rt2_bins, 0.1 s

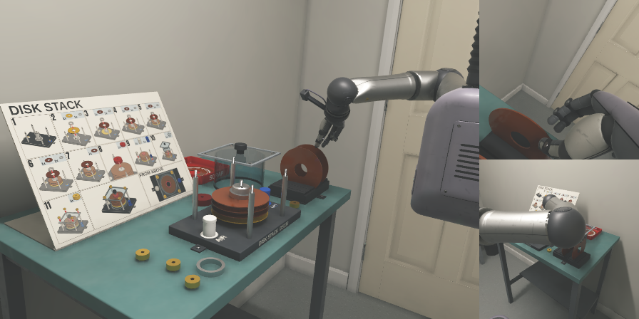R 431 -306 145, 38 0 -93, -1 -100 0, 18, tips 13 24 104, 20 54 106, 5 54 106, -8 34 55. Base. Camera 33 727 388, 52 -81 -27, -83 -55 5

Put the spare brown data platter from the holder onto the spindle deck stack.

0 129 127 126 128 128 128 199 128 128 128 128 128 128 128 128 128 128 128 128 128 128 128
